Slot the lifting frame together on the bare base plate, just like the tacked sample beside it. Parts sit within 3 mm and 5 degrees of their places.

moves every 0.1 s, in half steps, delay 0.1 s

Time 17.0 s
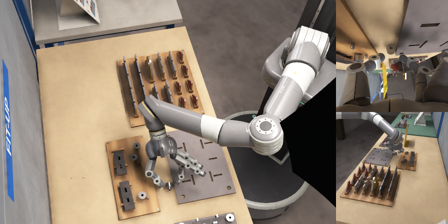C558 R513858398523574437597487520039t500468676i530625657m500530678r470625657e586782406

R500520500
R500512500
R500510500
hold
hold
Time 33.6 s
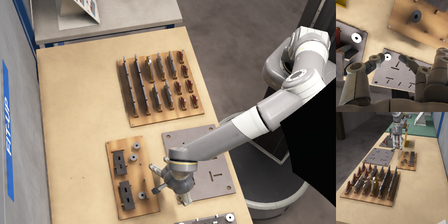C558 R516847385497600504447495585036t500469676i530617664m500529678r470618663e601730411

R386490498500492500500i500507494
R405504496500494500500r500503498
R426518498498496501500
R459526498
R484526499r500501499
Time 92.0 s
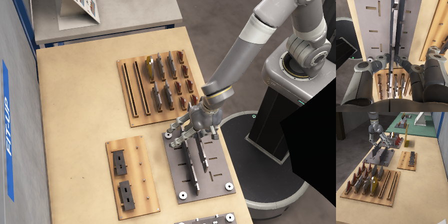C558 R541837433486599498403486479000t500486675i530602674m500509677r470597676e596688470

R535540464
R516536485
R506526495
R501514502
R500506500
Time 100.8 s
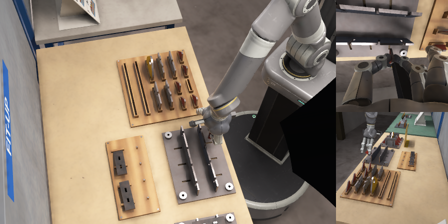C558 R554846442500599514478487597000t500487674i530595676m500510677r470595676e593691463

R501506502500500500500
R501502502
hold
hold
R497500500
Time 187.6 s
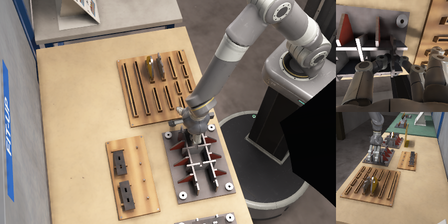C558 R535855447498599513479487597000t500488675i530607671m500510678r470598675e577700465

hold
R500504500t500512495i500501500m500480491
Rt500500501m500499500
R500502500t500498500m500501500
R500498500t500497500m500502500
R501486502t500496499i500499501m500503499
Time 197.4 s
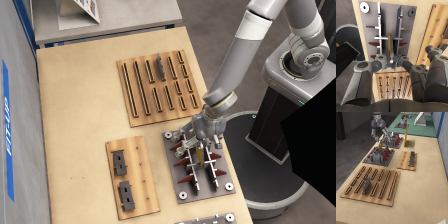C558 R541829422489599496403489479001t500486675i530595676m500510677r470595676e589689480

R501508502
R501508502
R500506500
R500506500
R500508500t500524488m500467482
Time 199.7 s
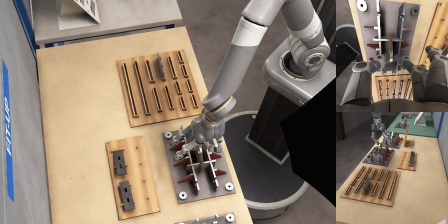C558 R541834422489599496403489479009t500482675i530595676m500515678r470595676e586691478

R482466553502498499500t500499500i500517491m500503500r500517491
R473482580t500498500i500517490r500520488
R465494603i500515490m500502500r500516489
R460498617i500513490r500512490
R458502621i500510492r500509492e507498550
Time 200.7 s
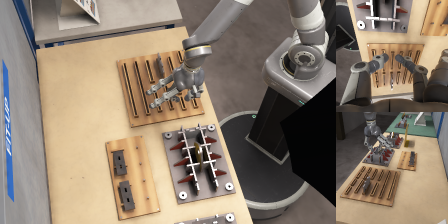C558 R524828473489599496403488478017t500479675i530625657m500519678r470625657e594687501

R460512620
R460514620501500502500
R458518618e479526563
R460520617e478530564
R464524612e479532558
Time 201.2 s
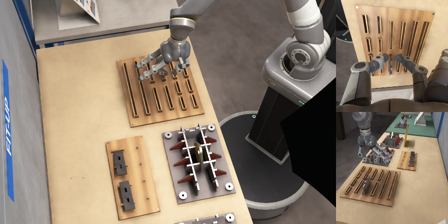C558 R513832506489599496403488477017t500479675i530625657m500519678r470625657e589693517

R467528600e478534551
R475538571e475534541
R485550544e472534529
R493560518e468532517
R497560502502498503500e467528510
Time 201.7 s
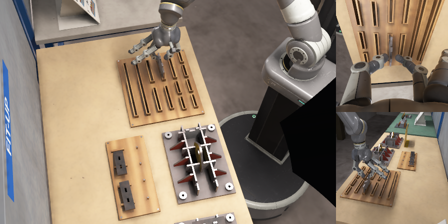C558 R505842530489599496403488478017t500479675i530625657m500519678r470625657e582703531

R502546499
R502530499
R500518497
R500512497
hold
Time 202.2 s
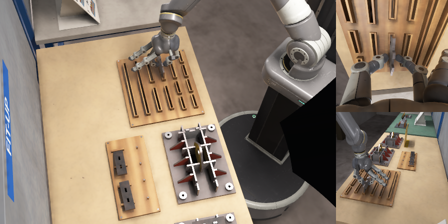C558 R505853530488599497404487477017t500479675i530625657m500519678r470625657e576708533

hold
hold
R500502500t500504500m500496500
hold
R500502500m500496500
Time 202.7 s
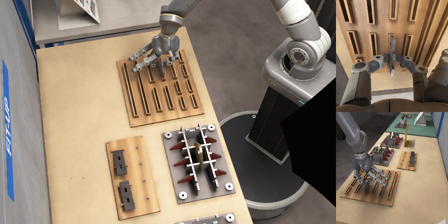C558 R505854530488599497404487477016t500479675i530625657m500518678r470625657e575709533

Rt500504500m500496500
R500500500t500504500m500496500
Rm500496500
Rt500504500m500495500
R500498500t500499500m500499500
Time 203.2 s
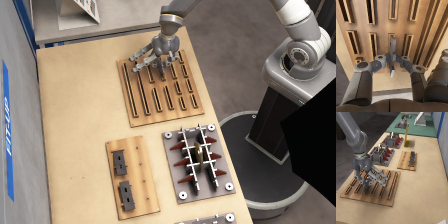C558 R505855530488599497404487477004t500485676i530625657m500512678r470625657e575709533

R500490500t500508497i500497503m500486494r500498502
R500476500t500517492i500493506m500473485r500494505
R500454497t500524487i500493506m500465478r500491508
R503434490500498500500i500492506m500467479r500492507
R512424469500490500500t500524488i500492506m500466480r500492506
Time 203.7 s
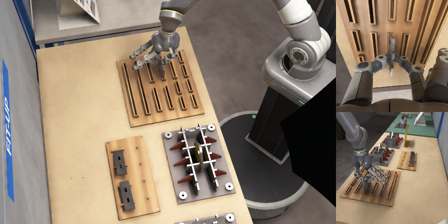C558 R504847530487599497404487477000t500487675i530618662m500509677r470618663e578706532

R520424443499482498500i500492506r500492506
R524436422499474498500i500492505r500494504
R529450408500470500500i500492505
R531460402502468499500i500493504e530472467
R532466399499466498500i500492504r500502499e524478472
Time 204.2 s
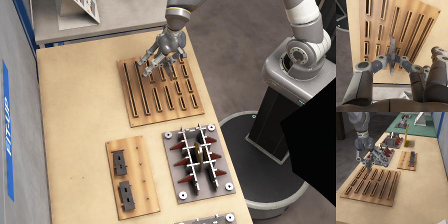C558 R511830511488599495411487456000t500487675i530606671m500509677r470605672e589694522

R532470399499466498500e520480470
R531474397499466498500i500494503e516484468
R532478396499466498500i500494503e513488470
R532480396499466498500
R531482397498466501500
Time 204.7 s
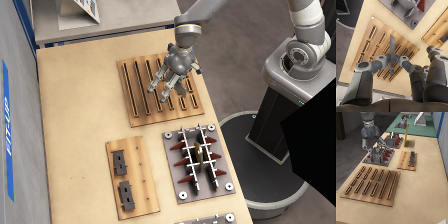C558 R520823482491599492430488430000t500487675i530597675m500509677r470607671e595689513

R532484396498466501500
R533486398499464498500
R533488398499464498500
R531490397497466500500
R532492396497466500500e474508485
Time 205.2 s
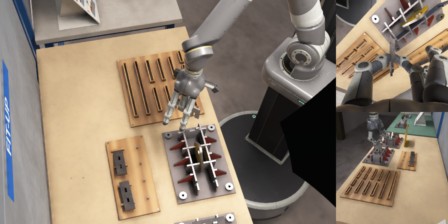C558 R529820454494599489457488410000t500487675i530595676m500509677r470607671e595687505

R532494396499466498500
R531498397500466500500
R532500396498466501500
R532502396497466500500
R532508399497466500500
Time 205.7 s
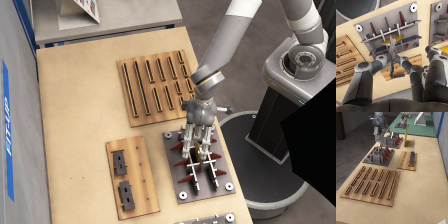C558 R538819424498599488489487401000t500487675i530595676m500509677r470607671e586690498

R530516400498466501500
R529524406498468501500e447538452
R528534417499474498500
R518546444497482500500
R509552468498488501500
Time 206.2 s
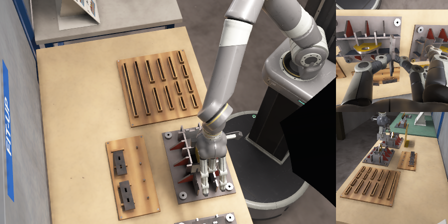C558 R546827399503599488517487402000t500487675i530595676m500509677r470607671e572700485

R505542486
R502528496
R500518503
R500510503
hold
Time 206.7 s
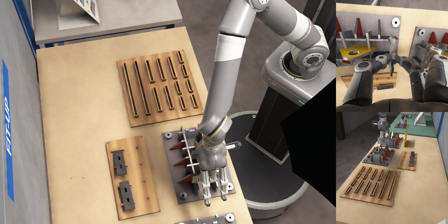C558 R546836396503599487521487403000t500487675i530595676m500509677r470607671e566706479

hold
hold
R500500500
R500504500501500502500
R502508499503500500500
R502508499503500500500
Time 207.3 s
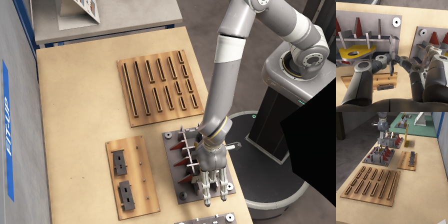C558 R546838396502599488521488403000t500487675i530595676m500509677r470607671e566706478

R500508500
R500508500
R500508500
R500508500
R500508500
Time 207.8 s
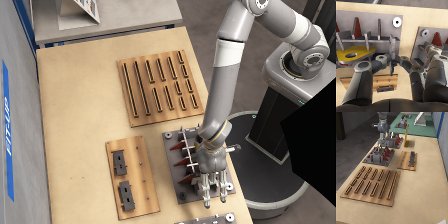C558 R546841396502599489521489403000t500487675i530595676m500509677r470607671e565707476

R501508502
R501508502
R500508500
R500510500
R500510500
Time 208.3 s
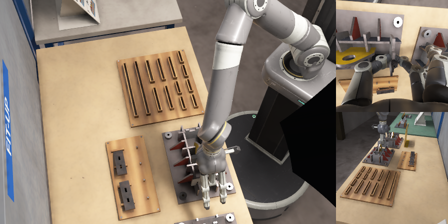C558 R546844396502599489521489403000t500487675i530595676m500509677r470607671e564709475

R500508500
R500508500
R501508502
R500506500503500500500
R500506500504500502500
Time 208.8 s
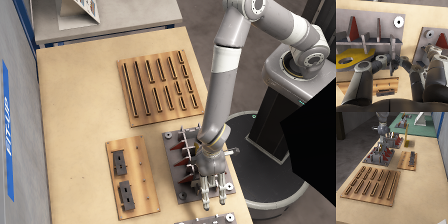C558 R546847396502599489521489403000t500487675i530595676m500509677r470607671e563710474

R500506500507500502500
R502506499507500502500
R500506497506500501500
R500506500506500501500
R500508500507500502500
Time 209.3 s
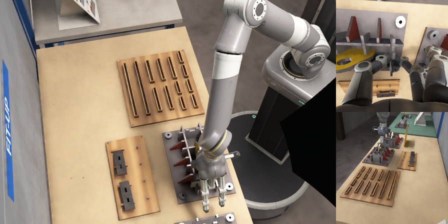C558 R546849396501600495521495402000t500487675i530595676m500510677r470607671e563711469

R502508499507500502500
R500506500506500501500
R500506500506500501500
R502508499507500502500
R502510499507500502500
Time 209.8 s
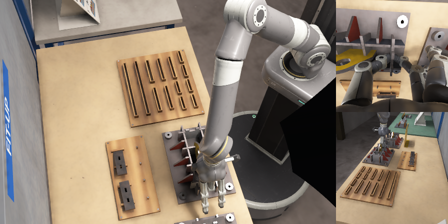C558 R546851396500600500521500402000t500487675i530595676m500509677r470607671e563713465

R500510500506500501500
R500508500
R500508500
R500508500
hold
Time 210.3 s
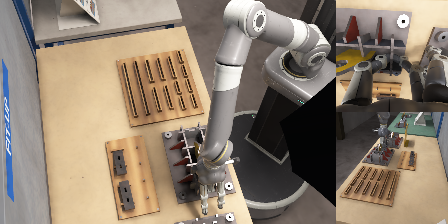C558 R546853396499600503521503402000t500487675i530595676m500509677r470607671e563714462

hold
Rt500513495m500482492r500501500
R500504500t500501500m500499500
R500502500t500498500m500501500
R500500500t500497500m500502500r500500501
R500488500t500496499m500503499r500498501
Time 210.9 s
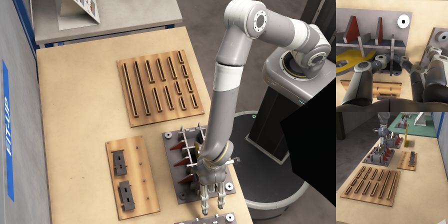C558 R546853396499600503521504402003t500485676i530595676m500512678r470607671e563714462

R502470499t500492500i500508496m500508500r500505497e507486512
R501446502t500484500i500517491m500517500r500507495e514476522
R496434501t500483501i500517490m500519501r500517488e521468524
R483442498500510500500t500487500i500516489r500512491e516476518
R468458494500520500500i500513490r500507494
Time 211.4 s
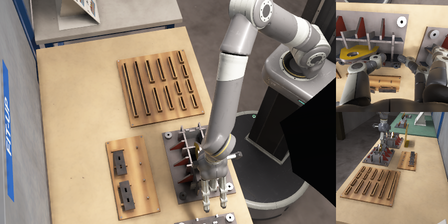C558 R546841396499600503520503402036t500469676i530611668m500529678r470614666e566709466

R447478492499532498500i500511491r500505496
R430490490499542498500i500507494r500505496
R422498489497546500500t500499500i500504497r500509492
R420504487497548500500r500505496
R418506487498550501500r500504496
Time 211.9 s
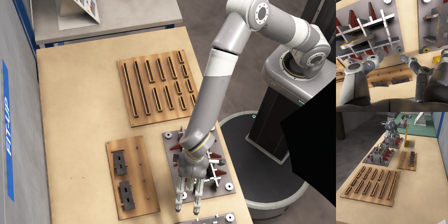C558 R529837393501600502484502401045t500465676i530625657m500533678r470622660e564711466

R419508488497550502500
R419508488497550502500
R419510488497550502500r500501499e475542484
R419512488498548504500e475544484
R419514488498548504500
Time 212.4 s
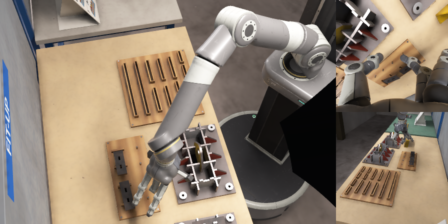C558 R506839390500600500439500421045t500465676i530624657m500533678r470625657e557722461

R420516487498548504500
R420518487496548505500
R423520487496546505500
R428524491498542504500
R443526490500534503500
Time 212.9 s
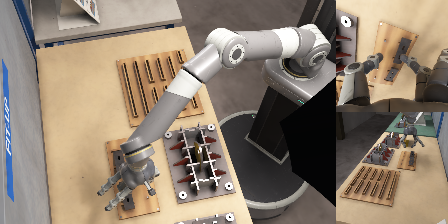C558 R484844387498600499410497456045t500465676i530624657m500533678r470625657e551737453

R457526492500526503500
R474526495498516504500
R486524498498508504500
R494518499
R500512500
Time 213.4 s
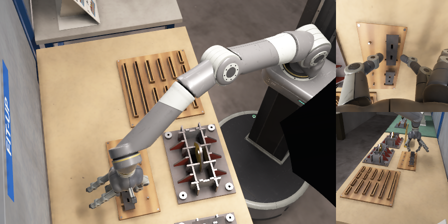C558 R475851385496600499404496473045t500465676i530624657m500533678r470625657e549750448

hold
R500500500500500500500
hold
hold
R500512500
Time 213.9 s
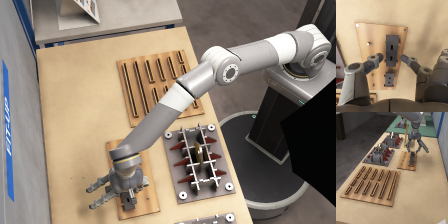C558 R475853385496600499404496473045t500465676i530624657m500533678r470625657e549751447

R500524500
R499530498
R499528498
R503520500
R500510500
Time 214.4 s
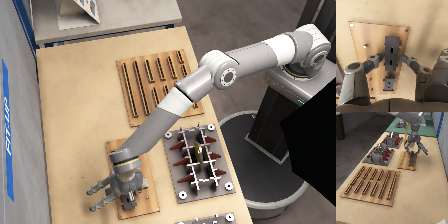C558 R475859385496600499404496473045t500465676i530624657m500533678r470625657e548755446

R500504500
hold
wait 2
R500502500t500505500m500495500
R500504500
Rm500495500
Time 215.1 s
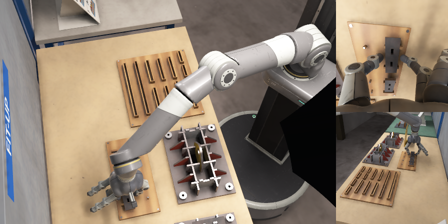C558 R475860385496600499404496473044t500465676i530624657m500532678r470625657e548756446

Rt500504500m500495500
Rt500504500m500495500
Rt500504500m500495500
Rt500504499m500492498r500499501
Rt500514496i500497503m500478492r500494505
Rt500523491i500493506m500465484r500493506
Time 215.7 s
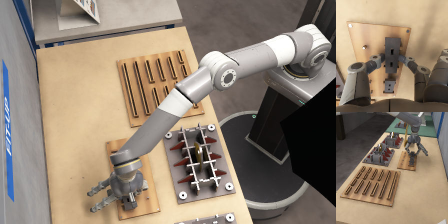C558 R475860385496600499404495473032t500471676i530624657m500526678r470624657e548756446

R500498500t500525490i500491508m500463482r500492506
R500488500t500526490i500492506m500462482r500492506
R503474500500498500500i500492506r500492506
R515462504500492500500i500494505r500492505
R531454504500482500500r500492505
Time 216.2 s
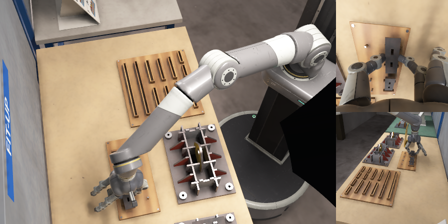C558 R476857385496600499404496472029t500472675i530610669m500525678r470612667e548754447

R550454507500470497500i500499500r500492505e508432531
R567460513502460496500i500498501r500492505
R575466514503454498500i500495503r500492505
R580470513502452496500i500494503r500492504
R581472512502450496500
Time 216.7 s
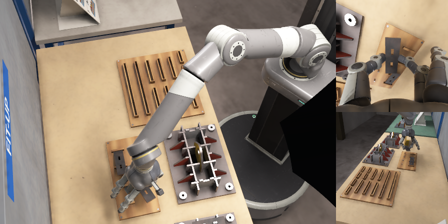C558 R492847388497600499420497441029t500472675i530605672m500525678r470600674e552735454

R580474513502450496500i500496502
R582476513503450498500i500495502r500498501
R581478515505452496500
R582480513505452496500e520464523
R581482512503450498500i500497501r500499500
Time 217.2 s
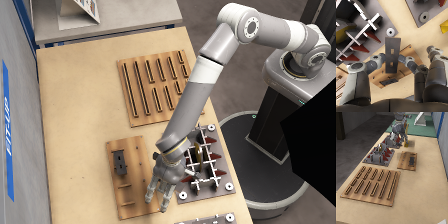C558 R515840391499600500456500410029t500472675i530597675m500525678r470595676e558719462

R581482512503450498500
R583484511503452498500
R580490513504452499500
R572494513504456499500
R562502509503464498500
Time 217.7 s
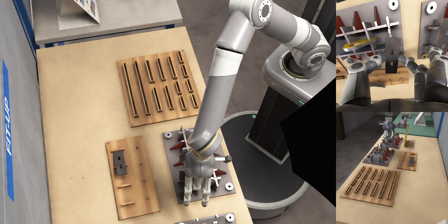C558 R537837395499600503503503400029t500472675i530595676m500525678r470594676e566709467

R548510507503472498500
R528518504502482499500
R511522502
R504520502
R500512500
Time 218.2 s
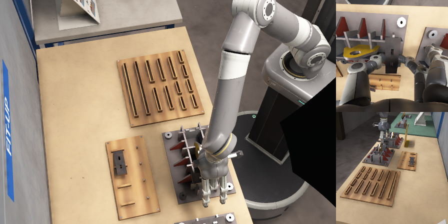C558 R546841396499600504521504402029t500472675i530595676m500525678r470594676e567708466

R500504500500500500500
hold
R500498500
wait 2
R502502499
R500506497
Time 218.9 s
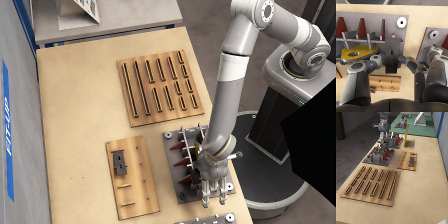C558 R546843396499600504521504402029t500472675i530595676m500525678r470594676e567709465

R500508497501498502500
R500508497
R502508499
R501506502
R500504503
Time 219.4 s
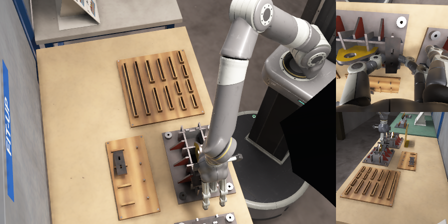C558 R547845395498600505522505403029t500472675i530595676m500525678r470594676e566710463

R500502503
R499502506
R499502506
R499502506
R499502506498500501500
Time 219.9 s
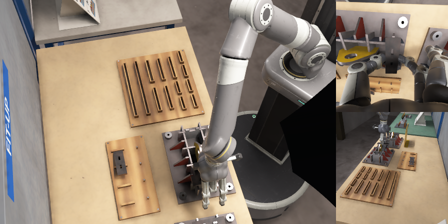C558 R546846396498600505522505402029t500473675i530595676m500525678r470594676e566710464

R500502503497500500500
R500504503496500498500
R500506500494500499500
R500506500493500500500
R502506499492500499500
